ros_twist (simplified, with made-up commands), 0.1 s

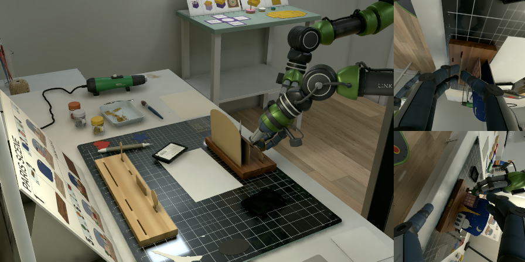R 260 -39 103, 30 78 -54, 6 55 83, 99, tips 0 -59 146, 12 57 146, -12 57 147. L 329 108 88, 18 -47 -86, 87 48 -8, 0, tips 0 9 145, 12 -6 146, -12 -6 146. Base. Camera 466 1067 634, 3 -88 -47, -100 -4 0

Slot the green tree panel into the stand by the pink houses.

right_twist: {linear: {x: 0.000, y: 0.000, z: 0.000}, angular: {x: 0.00, y: 0.00, z: 0.00}}
right_gripper: {position: 0.100}
right_thumb: {thumb_x: 0.000, thumb_y: 0.000, thumb_z: 0.000}
right_index: {index_x: 0.000, index_y: 0.000, index_z: 0.000}
right_middle: {middle_x: 0.000, middle_y: 0.000, middle_z: 0.000}
left_twist: {linear: {x: -0.009, y: -0.010, z: -0.020}, angular: {x: 0.09, y: 0.00, z: -0.09}}
left_gripper: {position: 0.001}
left_thumb: {thumb_x: 0.000, thumb_y: 0.000, thumb_z: 0.000}
left_index: {index_x: 0.000, index_y: 0.000, index_z: 0.000}
left_middle: {middle_x: 0.000, middle_y: 0.000, middle_z: 0.000}
cmd_vel: {linear: {x: 0.000, y: 0.000}, angular: {z: 0.00}}
